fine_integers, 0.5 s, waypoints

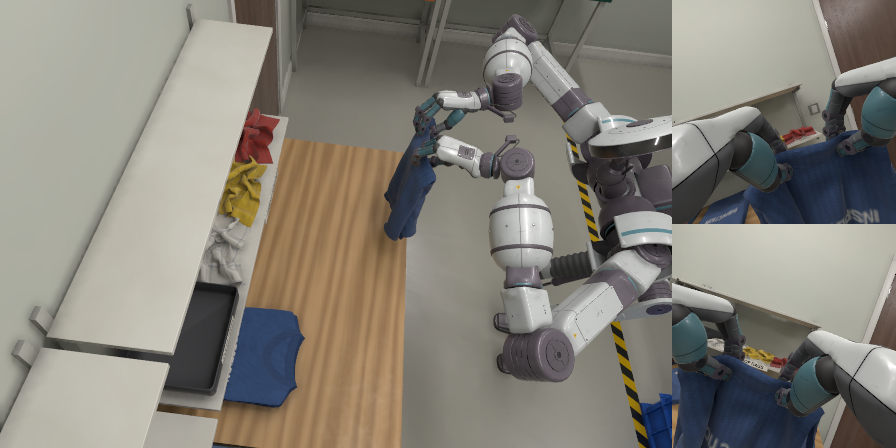R 703 -59 1202, 54 31 -78, 82 0 57, 2, tips 22 47 152, 30 68 154, 5 70 154. L 704 53 1200, 53 -31 -79, -83 0 -56, 1, tips 23 -49 152, 29 -71 154, 6 -70 154. Base. Camera 905 1023 2194, 1 -59 -81, -99 -11 7
70320,-5852,120187,18763,20615,9250,178,2206,4725,15231,3037,6847,15362,526,7038,15381,70399,5298,120023,-18782,20733,-9196,134,2269,-4889,15184,2928,-7085,15422,582,-7042,15396,0,0,0

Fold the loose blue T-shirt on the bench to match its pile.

68594,-3851,119570,18819,20664,9153,7,2440,6842,14380,2928,5555,14842,605,6394,15067,68617,7381,119414,-18864,20778,-9168,0,2377,-6904,14378,2902,-5549,14819,622,-6353,15040,7,13,0
